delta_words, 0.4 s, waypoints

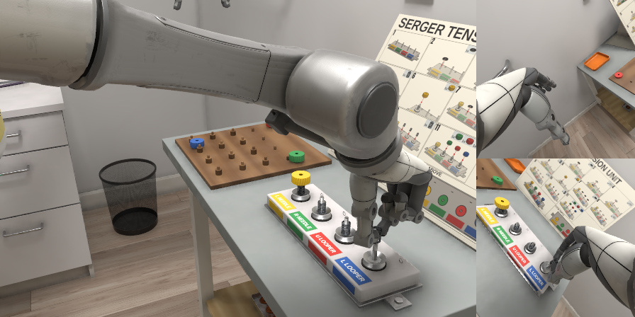R 159 335 496, 0 100 0, 74 0 67, 0, tips 18 39 122, 19 63 124, 7 48 70, -11 45 62. L -96 135 1250, 0 100 0, -97 0 -24, 104, tips 9 10 133, 25 -112 135, 6 -113 135, -11 -113 131. Base. Camera 1222, -2 41 91, 100 4 0

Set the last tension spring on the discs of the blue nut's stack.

R down 13 close 1t500504499i500496498m500499500r500500500 L right 0 tipaway 0 B500500500
